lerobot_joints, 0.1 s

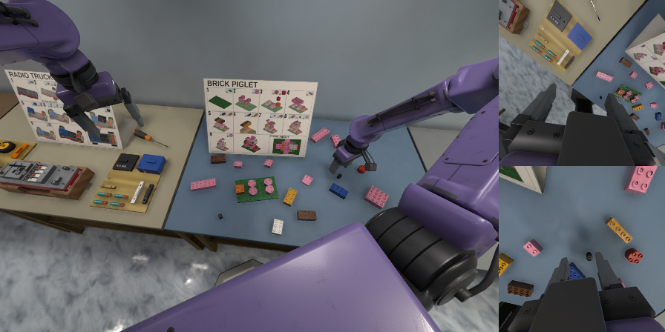R joints 153 47 -28 113 -43 -32 1, 350 -496 66, 0 0 -100, 8 -100 0, 50. L joints 148 -3 14 79 18 -82 38, 560 145 340, 0 0 -100, 0 -100 0, 94. Torso joints 772. Base. Camera 114 -27 694, 50 -21 -84, -38 -92 0
{"right_j1.pos": 153.0, "right_j2.pos": 47.2, "right_j3.pos": -27.9, "right_j4.pos": 112.5, "right_j5.pos": -43.2, "right_j6.pos": -31.9, "right_j7.pos": 1.3, "right_grip.pos": 54, "left_j1.pos": 148.2, "left_j2.pos": -2.7, "left_j3.pos": 13.6, "left_j4.pos": 79.0, "left_j5.pos": 18.4, "left_j6.pos": -82.4, "left_j7.pos": 38.4, "left_grip.pos": 100, "t1.pos": 771.7, "forward.pos": 0.0, "left.pos": 0.0, "turn_left.pos": 0.0}

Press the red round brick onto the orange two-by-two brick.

{"right_j1.pos": 156.3, "right_j2.pos": 54.3, "right_j3.pos": -35.2, "right_j4.pos": 101.2, "right_j5.pos": -35.2, "right_j6.pos": -37.0, "right_j7.pos": -0.2, "right_grip.pos": 54, "left_j1.pos": 148.2, "left_j2.pos": -2.7, "left_j3.pos": 13.6, "left_j4.pos": 79.0, "left_j5.pos": 18.4, "left_j6.pos": -82.4, "left_j7.pos": 38.5, "left_grip.pos": 100, "t1.pos": 771.7, "forward.pos": 0.0, "left.pos": 0.0, "turn_left.pos": 0.0}
